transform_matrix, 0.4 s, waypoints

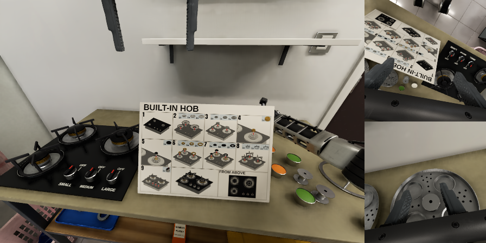R 701 -444 62, 82 -17 -55, -20 -98 0, 54. L 403 -4 434, 0 0 -100, 0 100 0, 110. Base. Camera 129 -12 442, 84 -12 -53, -14 -99 0
right matrix: 0.534 -0.200 0.821 0.701 -0.112 -0.980 -0.166 -0.444 0.838 -0.004 -0.546 0.062; gripper: 0.054
left matrix: -1.000 0.000 0.001 0.403 0.000 1.000 0.002 -0.004 -0.001 0.002 -1.000 0.434; gripper: 0.110
base: 0.000 0.000 0.000

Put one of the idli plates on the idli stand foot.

right matrix: 0.536 -0.195 0.822 0.702 -0.105 -0.981 -0.164 -0.447 0.838 0.002 -0.546 0.019
left matrix: -1.000 0.000 0.001 0.403 0.000 1.000 0.001 -0.004 -0.001 0.001 -1.000 0.434
